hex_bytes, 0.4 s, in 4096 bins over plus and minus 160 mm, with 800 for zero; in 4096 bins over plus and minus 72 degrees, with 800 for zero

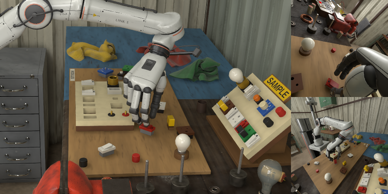R 47 683 1367, -1 100 0, -52 0 -85, 36, tips 22 38 177, 34 95 178, 9 95 179, -14 57 94, -30 55 85. Base. Camera 755, 2 41 91, 100 -6 0

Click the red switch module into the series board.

8028029508048077F6BCF800800800800800800800800800800800800800800800800800800
